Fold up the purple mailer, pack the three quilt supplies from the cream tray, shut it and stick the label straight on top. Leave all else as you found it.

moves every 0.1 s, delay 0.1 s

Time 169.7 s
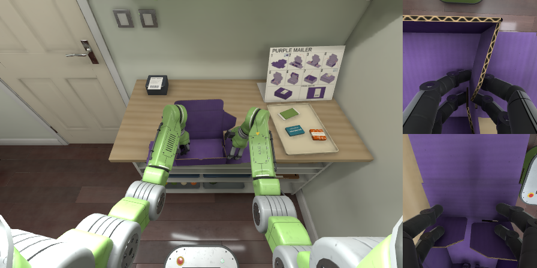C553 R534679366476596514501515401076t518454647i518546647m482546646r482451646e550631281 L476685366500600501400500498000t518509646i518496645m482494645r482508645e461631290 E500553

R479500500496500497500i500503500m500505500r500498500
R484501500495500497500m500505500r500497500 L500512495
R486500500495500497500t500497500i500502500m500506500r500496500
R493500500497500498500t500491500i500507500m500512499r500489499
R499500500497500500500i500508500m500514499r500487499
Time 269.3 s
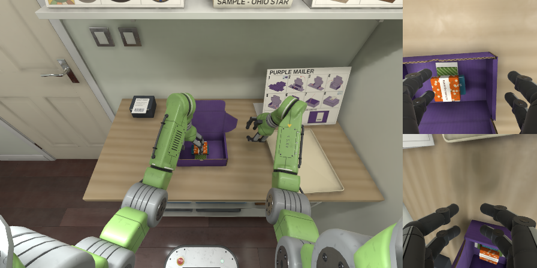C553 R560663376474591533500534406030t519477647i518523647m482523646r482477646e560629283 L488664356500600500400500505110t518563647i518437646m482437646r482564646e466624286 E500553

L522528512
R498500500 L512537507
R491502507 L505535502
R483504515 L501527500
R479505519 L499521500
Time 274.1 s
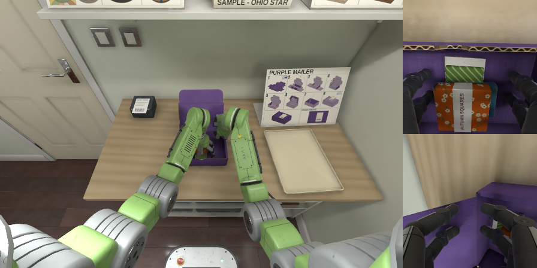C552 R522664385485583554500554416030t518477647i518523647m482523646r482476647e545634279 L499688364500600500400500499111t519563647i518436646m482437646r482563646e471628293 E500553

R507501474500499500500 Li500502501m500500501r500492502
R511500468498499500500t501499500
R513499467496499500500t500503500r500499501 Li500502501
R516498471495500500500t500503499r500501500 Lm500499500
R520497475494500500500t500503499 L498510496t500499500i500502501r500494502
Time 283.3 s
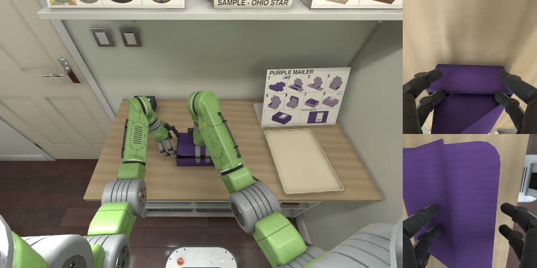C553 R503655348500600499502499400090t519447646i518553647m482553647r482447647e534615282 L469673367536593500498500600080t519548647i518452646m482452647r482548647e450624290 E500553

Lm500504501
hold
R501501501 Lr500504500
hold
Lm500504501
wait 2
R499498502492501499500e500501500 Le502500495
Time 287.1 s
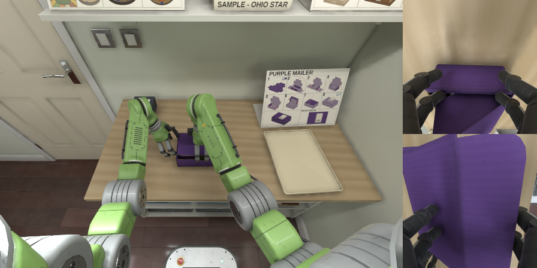C553 R502661354501600506501506400088t519447646i518551647m482551647r482447647e534616284 L469674366536593500498500600080t519548647i518452646m482452646r482548646e450624290 E500553

R501507503508500500500t500507500i500493500m500493500r500511500
R501505502505500500500t500504500i500495500m500495500r500507500
Rt500501501i500499501m500498501r500503501 Lm500504502
Rt500499501i500501501m500500501r500501501 Lr500503501
Rt500499500i500502500m500501500r500500501 Lm500503502r500502501
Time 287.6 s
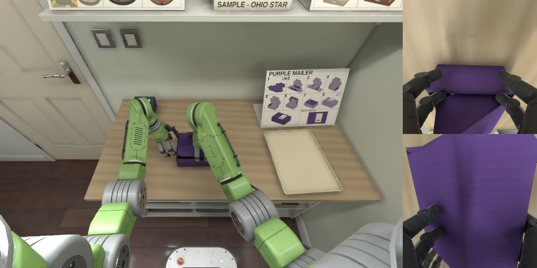C552 R502662355501599516501516401083t519451647i518550647m482551647r482451647e535621279 L469674367536593501498500600080t519548647i518452646m482452646r482549646e450624291 E500553

Rt500499500i500501500
Ri500501500m500501500r500499500
R501501500500500500500t500499500i500501500
R501499493503500500500
R501495487505500500500t500499500r500499500
R501492487500500500500t500501500i500499500m500498500r500501500
R501491491493500500500t500499500m500499500r500499500
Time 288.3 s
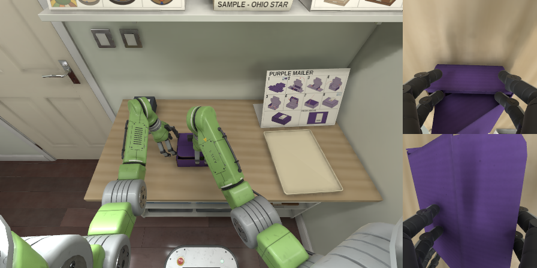C553 R502661352500598520501520402088t519449647i518552647m482553647r482449647e536623274 L469674366536593501498500600080t519548647i518452646m482451647r482548647e451624290 E500553

R500492497486500500500
R500492501482500500500 Lr500503500
R500492503481500500500t500502500r500502500
R500493503482500500500t499500500r500500499
R501494503485500500500
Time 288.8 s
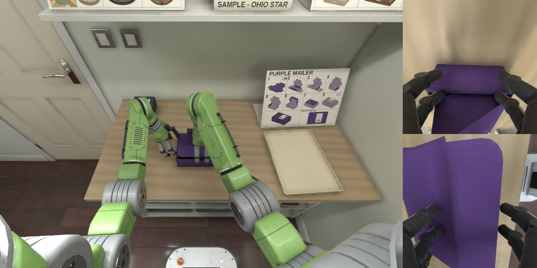C553 R502657349501600496501496400087t519448647i518552647m482552647r482448647e534613284 L469674367536593501498500600080t519548647i518452646m482451647r482548647e451624290 E500553

R501495502489500500500t500499500r500499500
R501497500494500500500
hold
hold
hold
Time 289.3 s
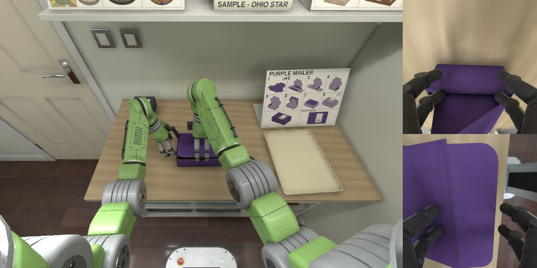C553 R502655349501598479501479402088t518447647i518552647m482552647r482447647e532604292 L469674366536593500498500600080t519548647i518452646m482451647r482548647e451624290 E500553

R501498503506500500500
R501496505511499500500
R500497504508499500500 Lm500505501
R500500504503500500500
R501502504
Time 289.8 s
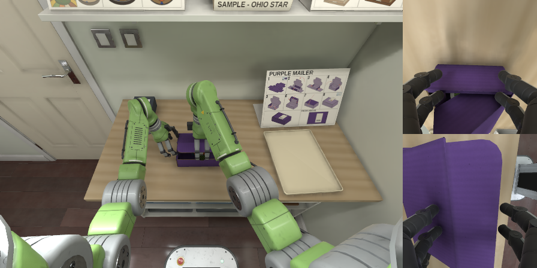C553 R502653351501599489502489401088t518447647i518552647m482552647r482448647e532607289 L469674366536593500498500600080t519548647i518452646m482452647r482548646e450624290 E500553

R501503503
R500502503
R500502502
R501501501
hold
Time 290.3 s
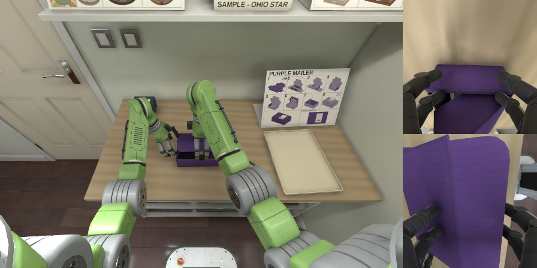C553 R502654352501599490501490401088t518447647i518552647m482552647r482448647e532608290 L469674366536593501498500600080t519548647i518452646m482452646r482548646e450624290 E500553

hold
hold
R500499496494500500500
R500497492488500500500e498477512 Lm500505502e502505496
R501499495490500500500
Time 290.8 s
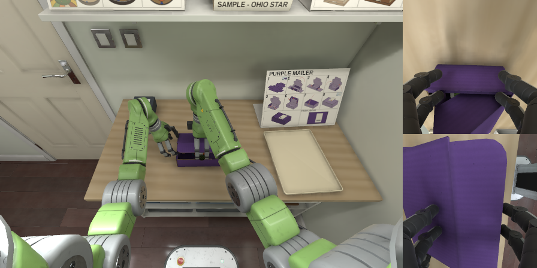C553 R502654351501599484501484401088t518447647i518552647m482552647r482447647e532606291 L469674366536593501498500600080t519548647i518452646m482452646r482548646e450624290 E500553

R501502498
R501503499
R501501500499500501500 Lr500504501
R501501503498500500500
R500501505497500500500
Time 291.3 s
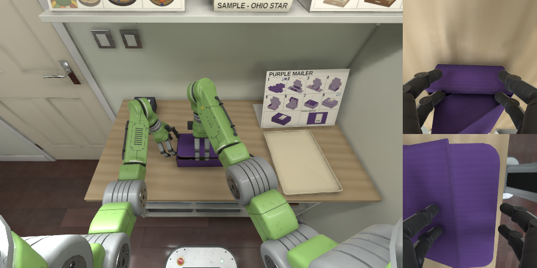C553 R502655350501597476502476403088t518447647i518552647m482552647r482447647e531602294 L469675366536593500498500600080t519548647i518452646m482452647r482548647e450625290 E500553

R500502506496500500500
R501502506497500500500
R501501503498500500500t500502500m500499500r500503500
Lm500505501r500504500
hold
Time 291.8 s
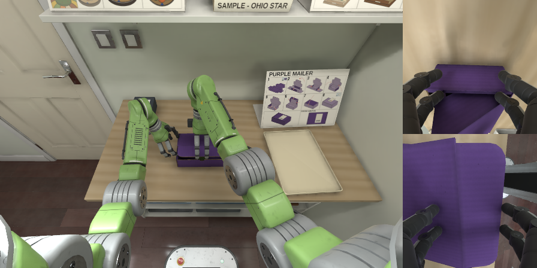C553 R502656352501596471501471404089t518448647i518554646m482554647r482448647e530600299 L469675367536593501498500600080t519548647i518452646m482452647r482548647e451625290 E500553

R501501501
hold
R501500501501500500500
R501500501503500500500
R501500501506500500500
R501499501509500500500t500498500i500499500m500499500r500497500
R501499502510500500500
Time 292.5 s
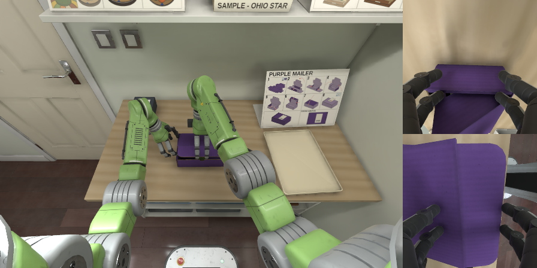C553 R502656352501597476501476403088t518449647i518554646m482554646r482450647e531602297 L469675366536593501498500600080t519548647i518452646m482452647r482548647e451625290 E500553

R501501501510500500500
R501503501511500500500m500497501
R501505500511500500500i500496501m500496501
R501506500510500500500m500494501 Lr500503500
R501504501506500500500i500494501
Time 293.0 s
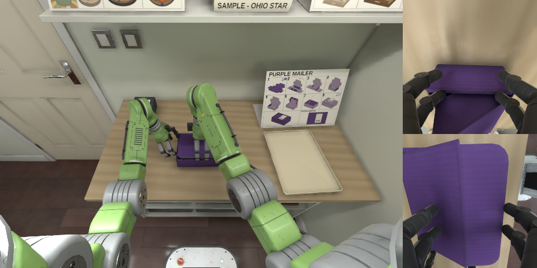C553 R502656353501600495501495400093t518447647i518557646m482557646r482447647e533610288 L469675367536593501498500600080t519548647i518452646m482452647r482549647e451625290 E500553

Rm500492501
Ri500493501
Ri500493501m500491501
Ri500492501 Lm500504501
Rm500491500 Lr500502500
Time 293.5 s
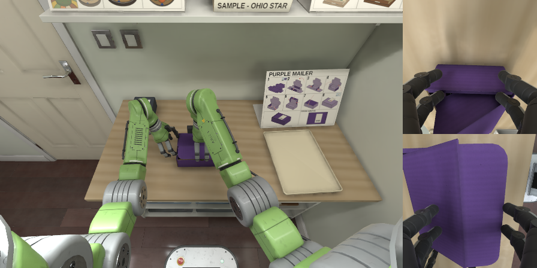C553 R502657353501600500501500400092t518447647i518555646m482556647r482447647e533613285 L469675367536593500498500600080t519548647i518452646m482452646r482549646e451625290 E500553

Rm500491500
Ri500493501 Lr500502501
Lm500503502r500501501
hold
R500502502502500500500i500494500 L501511498
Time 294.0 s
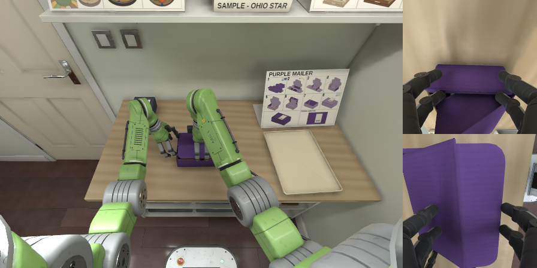C552 R502657353501600500501500400089t518447647i518553647m482553646r482447647e533613285 L469675367536593501498500600080t519548647i518452646m482452646r482549646e450625290 E500553

R500506503506500501500 L501513498
R501510504509500501500 L501514498
R501512506510500500500i500495500
R501512509510500500500
R500511511508500500500m500493501
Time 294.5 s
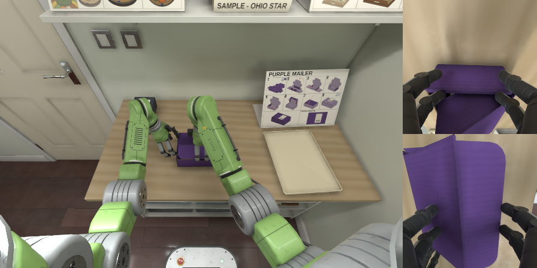C552 R502660354500599510501510401089t518447647i518553647m482553646r482447647e534618282 L469675367536593501498500600080t519548647i518452646m482452646r482549647e450625291 E500553

R500510511506500500500
R500510512505500500500m500494501
R501510513
R501509513500500500500
R501508513497500500500i500497501m500496501
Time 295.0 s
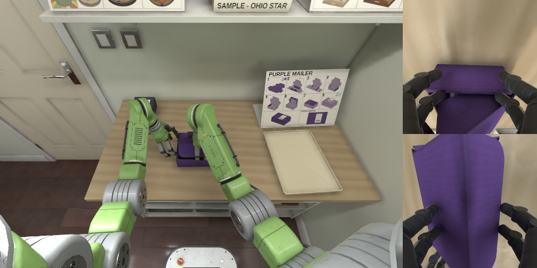C552 R502665359500598520502520402088t518447647i518551646m482551647r482447647e535622280 L469675367536593501498500600080t519548647i518452646m482452647r482548647e450625291 E500553

R501509514496500500500
R500508514496500500500i500498501m500497501
Ri500498500m500497500
R501501503499500500500i500498500
Rm500497500
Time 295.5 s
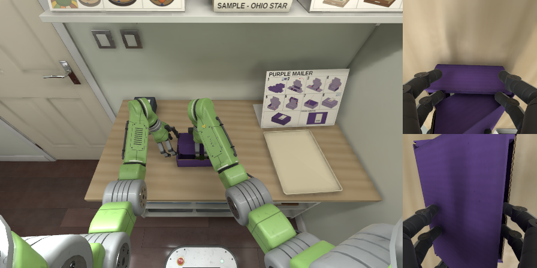C553 R502669364501599513502513401088t518447647i518552647m482552647r482447647e533620287 L469675367536593501498500600080t519548647i518452646m482451647r482548646e450625291 E500553

Ri500499500 Lm500505501
R501501501499500500500m500498500
R501503501495500500500
R501504500493500500500i500499500m500498500
R500506498496500500500i500499500m500498500 Lm500505502r500502501
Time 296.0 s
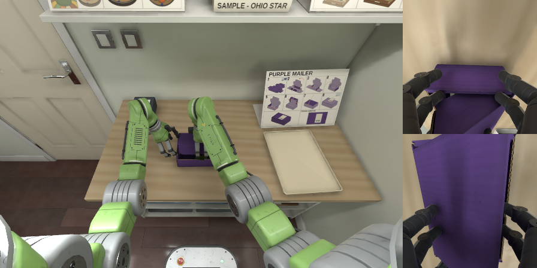C552 R502669365501600510501510401089t518447647i518552647m482552647r482447647e532618289 L469675367536593501498500600080t519548647i518452646m482451646r482548646e450625291 E500553

R500508495500500500500i500499500
R501508494502500500500
R501508494502500500500t500501500
R500508494502500500500t500502500
R500507493501500501500t500503500r500503501
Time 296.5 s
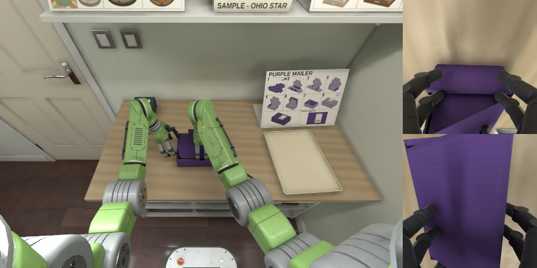C552 R502671362501599511502511401093t518445646i518553647m482554647r482444646e533620287 L469675367536593501498500600080t519548647i518452646m482451646r482548647e450625291 E500553

R500506488500500501500r500504501 Lm500506502
R501505483500500500500t500504501i500499500r500505501 Lr500503501
R501505480t500504501i500501500m500501500r500506501
R500505480498500500500t500504501m500502500
R500504481496500500500t500503500r500505500
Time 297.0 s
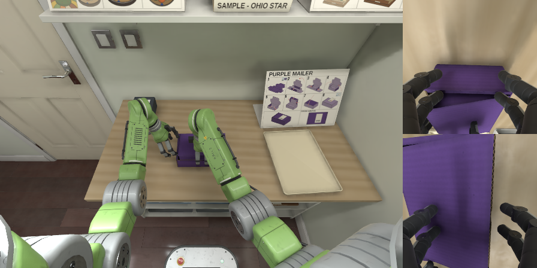C553 R502672356500599514501514401090t518446647i518552647m482551647r482446647e535624279 L469675367536593501498500600080t519548647i518452646m482451647r482547647e450625290 E500553

R500504482493500500500
R500503482492500500500 Lr500503500
R500504483491500500500t500500499 Lm500506501
R500503489491500499500t500498500 Lm500507501r500504500
R501504494491500499500r500503500
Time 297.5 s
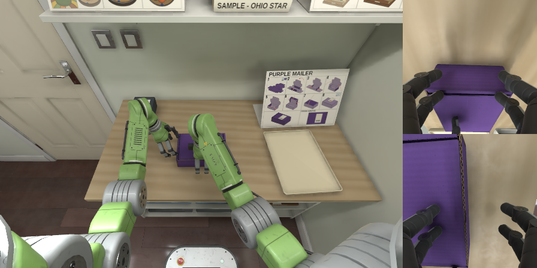C552 R502673346500600505501505400088t518449647i518553647m482553647r482447647e536624276 L469675367536593501498500600080t519548647i518452646m482451647r482548647e450625291 E500553

hold
Lm500506502r500503501
Rr500503501
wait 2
R505485501501500500500t500504500i500497500m500497500r500506501 L496496497501501503500
R512470503504500500500t500509500i500492500m500492500r500510500 L491480497502503505500t500497500i500503500m500506501r500499500
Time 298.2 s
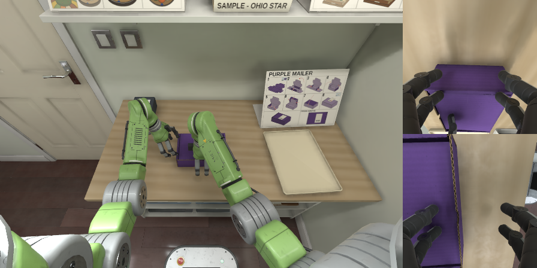C552 R502674344501600498501498400090t518447647i518553647m482553647r482447646e536623278 L469675367536593501498500600080t519548647i518452646m482452646r482548647e450625291 E500553

R524469507506500500500t500511500i500489500m500489500r500511500 L488469496506507508500t500492500i500509500m500506499r500490500
R536478508506500500500t500509500i500488500m500489500r500511500 L487469490509510511500t500489500i500512501m500509499r500489500
R543484509507500500500i500488500m500488500r500512500 L487473486511513514500t500490500i500512500m500511499r500489500
R546487511508500500500t500504500i500488500m500488500r500512500 L487477486512515515500t500489500i500512500m500512500r500488500
R547488513508500499500t500506500i500488500m500488500r500512500 L486480487512516516500t500488500i500512500m500512500r500488500
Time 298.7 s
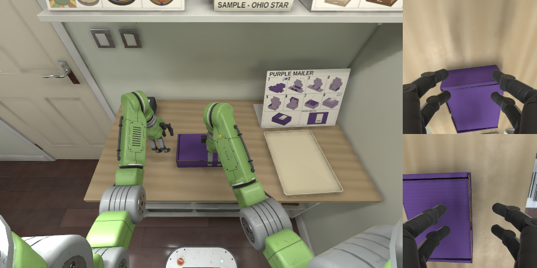C553 R517661347500600508501508400063t518459647i518539647m482539647r482463647e542620272 L462662362521597508513489599059t519538647i518463647m482464647r482540647e451623283 E500553

R547489515507501499500t500511500i500488500m500488500r500511500 L486482489512515516500t500488500i500511500m500505500r500488500
R546490515507501499500t500512500i500494500m500494500r500506500 L488485491510512513500t500494500i500505500m500505500r500494500
R545490513507500499500t500511500i500495500m500495500r500504500 L492489492507509510500t500497500i500504500m500503500r500494500
R536491510506500499500t500509498i500486496m500486496r500514496 L496494495t500496499i500505499m500506499r500495499
R526493507505500499500t500502500i500498500m500498500r500501500 L499498498501502502500t500492498i500510497m500510497r500490497
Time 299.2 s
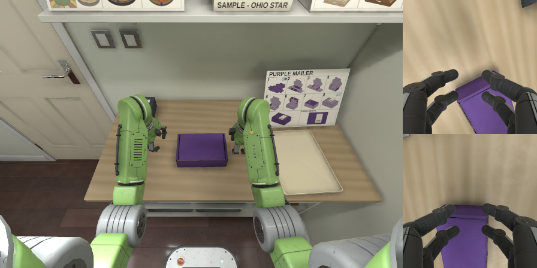C553 R542655356500598521501521402035t518474647i518525647m482525647r482476647e549621270 L454653358501597525540477589033t519524647i518475647m482475647r482526647e453624272 E500553

R513497503t500501500 Lt500500499i500500501m500501500r500499500
R504499500 Lt500503501i500497501m500497501
L499500499t500504501r500503501
hold
hold
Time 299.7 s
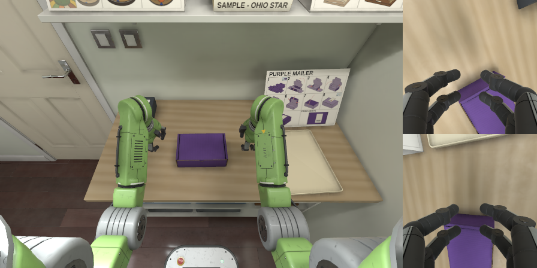C553 R549653358501597526501526403029t518477646i518523647m482523647r482478647e551622270 L454653358500597526542477588029t519523647i518478647m482478646r482523647e453624271 E500553

hold
hold
R499499498
hold
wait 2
B502497499
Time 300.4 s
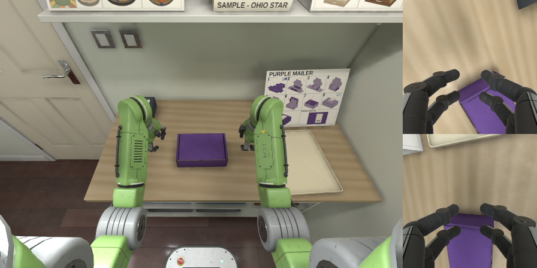C553 R549653358501597526501526403029t518477646i518523647m482523647r482477647e551622270 L454653358500597526542477588030t519523647i518477647m482477647r482523646e453624271 E500553

B507487498
B513476496
R505502501500500501500 B514474495
B510482496
hold
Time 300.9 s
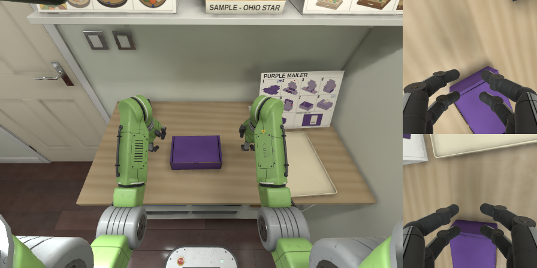C553 R550653358501597526501526403029t518477646i518523647m482523647r482477647e552622271 L455653358500597526542477588030t519523647i518477647m482477647r482523646e454625272 E500553

hold
hold
hold
R502501501
hold
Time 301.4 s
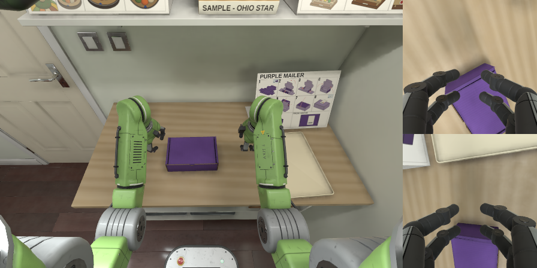C553 R549652358501597526501526403029t518477646i518523647m482523647r482477647e552622271 L454653358500596526542476588030t519523647i518477647m482477647r482523646e455625272 E500553

hold
hold
hold
hold
L499499500502508509500
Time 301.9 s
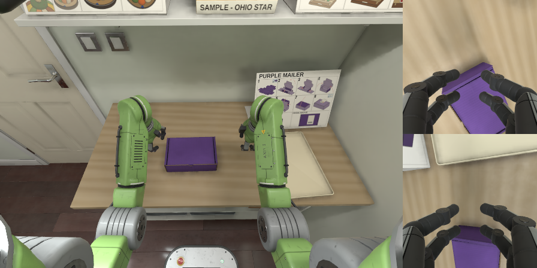C553 R549653358500597526501526403029t518477646i518523647m482523647r482477647e550622269 L454653357499597526542477588030t519523647i518477647m482477647r482523646e452624270 E500553

L502500504504517518500
L504501505504520521500
L503500505504520521500
L502500504505520521500
L501500503505520521500
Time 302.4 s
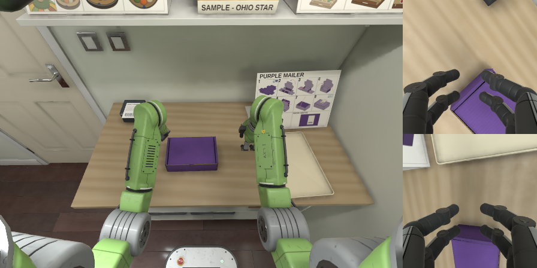C553 R549653358500597526501526403029t518477646i518523647m482523647r482477647e550622270 L454653360480592534570489571030t519523647i518477647m482477647r482523646e456625268 E500553

L500500502505520521500
L500500503505519522500
L501500503505518522500
L501500503505517523500
L501500503505517524500
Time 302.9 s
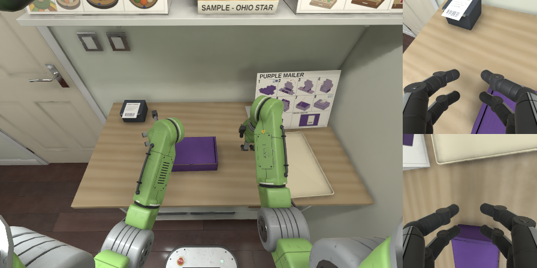C553 R549653358500597526501526403029t518477646i518523647m482523647r482477647e551622270 L454653363461576552590518541030t519523647i518477647m482477647r482523646e457629260 E500553

L501500502504516524500
L500499502504516524500
L500499502505516524500
L500499502505516524500
L500499502505516524500
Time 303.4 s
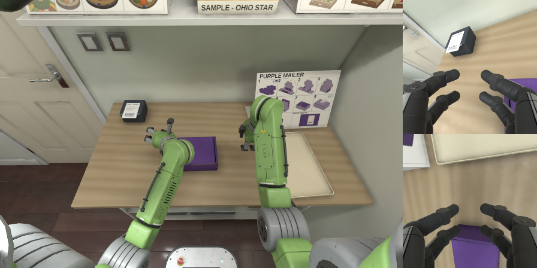C553 R549653358500597526501526403029t518477646i518523647m482523647r482477647e551622270 L454652365451551571582556516030t519523647i518477647m482477647r482523646e455633251 E500553

L498500502505516524500
L496499503506515525500
L493497504509512525500
L491496504512510524500
L490496505513510524500
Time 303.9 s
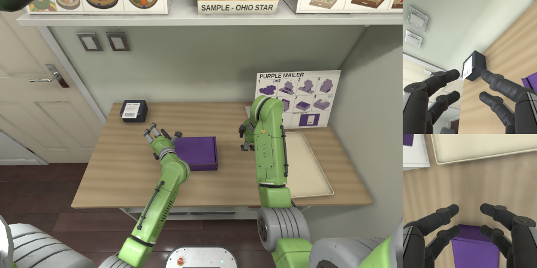C553 R549653358500597526501526403029t518477646i518523647m482523647r482477647e551622270 L453651368456520588550586505030t519523647i518477647m482477647r482523646e452637242 E500553

L490496505513509524500
L491497503511508520500
L492498502509506515500
L492498502507505512500
L492497502506505511500
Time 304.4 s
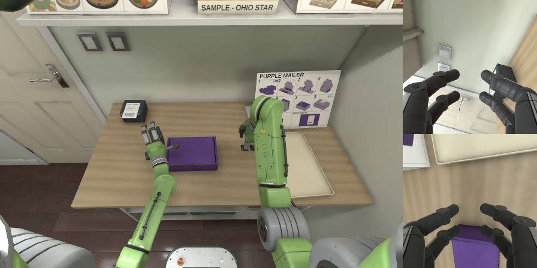C553 R549653358500597526501526403029t518477646i518523647m482523647r482477647e551622270 L449648371469487594516597519030t519523647i518477647m482477647r482523646e451642238 E500553

L488497500505505509500
L484498499504505507500
L482498499504505506500
L480498499503505505500
L478498498502505504500
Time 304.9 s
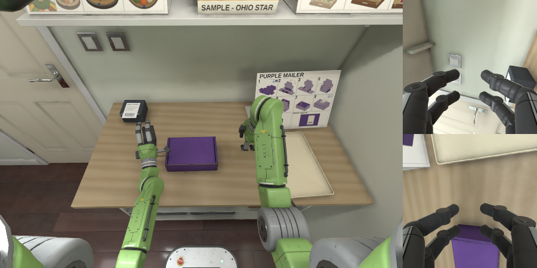C553 R549653358500597526501526403029t518477646i518523647m482523647r482477647e551622270 L442647372482475595502597526030t519523647i518477647m482477647r482523646e452645237 E500553

L475499497501505503500
L473499496501505502500
L472500497500506501500
L467502502499507501500
L462504510498507502500
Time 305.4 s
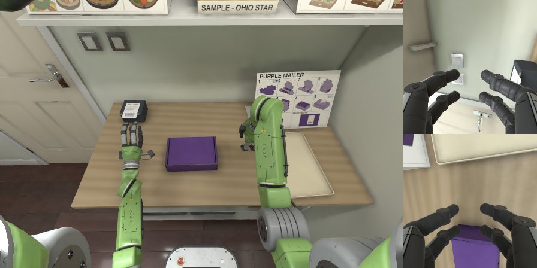C553 R549653358500597526501526403029t518477646i518523647m482523647r482477647e551622270 L428647371493472596500596528030t519523647i518477647m482477647r482523646e454645239 E500553

L467509524496505501500
L475512537495502500500
L480514544494500500500
L483514545493499501500
L485516541493499500500
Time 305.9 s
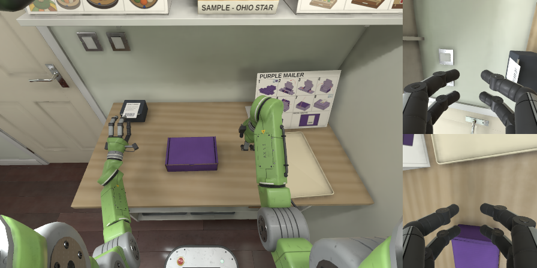C553 R549653358500597526501526403029t518477646i518523647m482523647r482477647e551622270 L412653386500478598500598522030t519523647i518477647m482477647r482523646e445644259 E500553

L486520534492499500500
L491531519490500500500
L497539504489500500500
L500536498490500500500
L500526498492500501500
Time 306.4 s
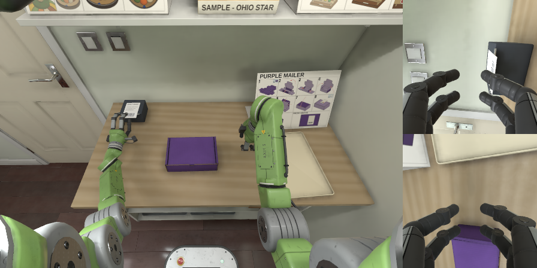C553 R549653358500597526501526403029t518477646i518523647m482523647r482477647e551622270 L406668400500493600500600507030t519523647i518477647m482477647r482523646e437639275 E500553

L501515498
L501504499
hold
hold
hold
hold
